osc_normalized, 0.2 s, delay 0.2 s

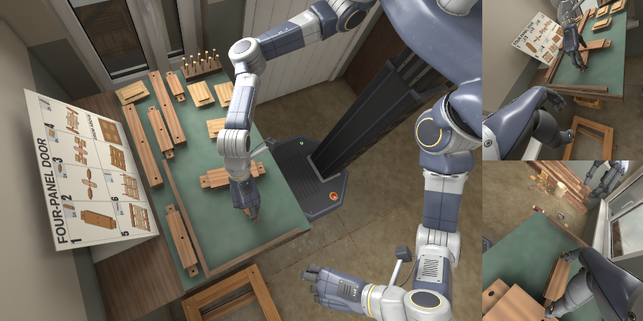R 505 103 56, 0 -14 -99, 0 99 -14, 96, tips 15 -10 123, 24 104 125, 7 105 125, -10 40 66, -21 39 59. L 441 387 143, 0 0 -100, -71 71 0, 46, tips 15 -16 124, 24 -77 125, 6 -77 125, -10 -40 66, -22 -39 60. Base. Camera 662 259 825, -23 -32 -92, -90 42 8

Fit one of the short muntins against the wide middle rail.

[-0.005, 0.002, 0.055, 0.055, 0.001, 0.001, -1.00, 0.000, 0.000, 0.000, 0.000, 0.000, 0.000, 0.000, 0.000, 0.000, 0.000, 0.000, 0.000, 0.000, 0.000, 0.000, 0.000, 0.000, 0.000, 0.000, 0.000, 0.000, 0.03, 0.000, 0.000, 0.000, 0.000, 0.000, 0.000, 0.000, 0.000, 0.000, 0.000, 0.000, 0.000, 0.000, 0.000, 0.000, 0.000, 0.000, 0.000]
